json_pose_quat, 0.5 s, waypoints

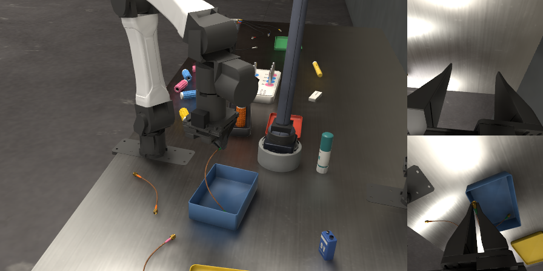R 132 -103 101, -3 1 -100, 24 97 0, 8. L 398 296 129, 2 -5 -100, 3 100 -5, 75. Camera 876 107 558, -82 -28 -49, -32 95 0
{"right": {"position": [0.132, -0.103, 0.101], "rotation": [0.015, -0.119, -0.993, -0.001], "gripper": 0.008}, "left": {"position": [0.398, 0.296, 0.129], "rotation": [0.008, 0.014, 1.000, -0.026], "gripper": 0.075}}

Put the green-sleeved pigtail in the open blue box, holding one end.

{"right": {"position": [0.149, -0.090, 0.042], "rotation": [0.016, -0.119, -0.993, 0.001], "gripper": 0.000}}
